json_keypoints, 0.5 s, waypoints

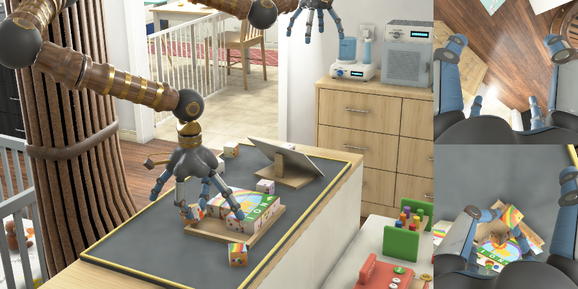R 561 -413 69, 2 0 -100, 11 99 0, 36, tips 0 -27 179, 132 0 168, 0 29 179, -132 0 168. L 575 755 289, 0 0 -100, 0 -100 0, 195, tips 0 110 179, 110 0 179, 0 -110 179, -110 0 179. Base. Camera 1180 -1656 801, -38 85 -37, 92 39 -4
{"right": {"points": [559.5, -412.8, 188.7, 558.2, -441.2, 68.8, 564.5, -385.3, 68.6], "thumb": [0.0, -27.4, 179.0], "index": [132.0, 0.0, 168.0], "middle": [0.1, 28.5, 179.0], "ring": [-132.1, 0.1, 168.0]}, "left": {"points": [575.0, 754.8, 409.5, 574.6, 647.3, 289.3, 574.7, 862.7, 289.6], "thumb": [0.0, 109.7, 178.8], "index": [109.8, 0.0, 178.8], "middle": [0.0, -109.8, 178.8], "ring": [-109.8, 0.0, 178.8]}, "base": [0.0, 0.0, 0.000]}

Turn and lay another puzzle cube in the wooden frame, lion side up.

{"right": {"points": [567.1, -413.7, 179.2, 567.0, -435.0, 59.3, 571.7, -393.5, 59.2], "thumb": [0.0, -25.3, 178.5], "index": [132.6, 0.0, 167.5], "middle": [0.0, 26.0, 178.0], "ring": [-131.8, 0.0, 168.2]}, "left": {"points": [574.8, 755.3, 408.9, 574.5, 647.9, 288.7, 574.6, 863.3, 289.2]}, "base": [0.1, 0.4, 0.000]}
